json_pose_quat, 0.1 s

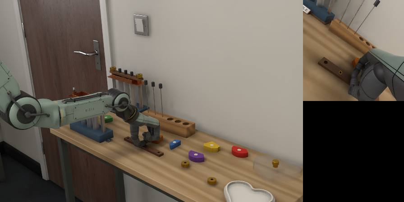R 701 65 5, 1 0 -100, 99 11 1, 0, tips 22 49 127, 27 62 128, 8 52 87, -13 49 77. Base. Camera -97 -1155 749, 53 77 -36, 81 -58 -5
{"arm": {"position": [0.701, 0.065, 0.005], "rotation": [0.003, 0.668, 0.745, 0.003], "gripper": 0.000, "thumb": [0.022, 0.049, 0.127], "index": [0.027, 0.062, 0.128], "middle": [0.008, 0.052, 0.087], "ring": [-0.013, 0.049, 0.077]}, "base": [0.000, 0.000, 0.000]}

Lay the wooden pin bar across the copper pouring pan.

{"arm": {"position": [0.697, 0.066, -0.003], "rotation": [0.001, 0.667, 0.745, -0.002], "thumb": [0.024, 0.057, 0.123], "index": [0.027, 0.054, 0.125], "middle": [0.008, 0.052, 0.083], "ring": [-0.013, 0.049, 0.074]}}
